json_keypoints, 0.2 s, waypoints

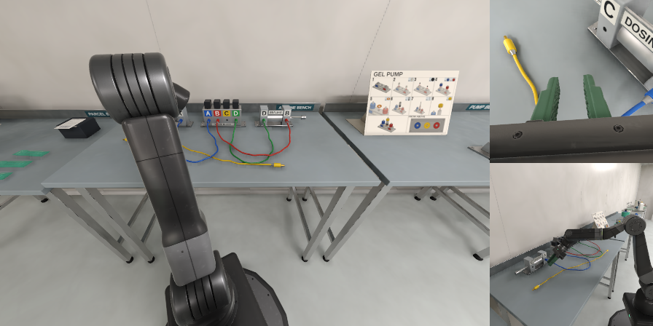R 724 -9 75, 64 41 -65, 54 -84 0, 27. Base. Camera -92 -39 416, 69 -35 -63, -45 -89 0
{"arm": {"points": [647.3, -57.9, 153.7, 710.8, 11.2, 75.3, 736.4, -28.7, 75.3]}, "base": [0.0, 0.0, 0.000]}

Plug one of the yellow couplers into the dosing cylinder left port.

{"arm": {"points": [664.0, -27.7, 150.0, 715.4, 51.6, 72.3, 747.3, 16.5, 72.0]}, "base": [-0.1, 0.1, 0.000]}
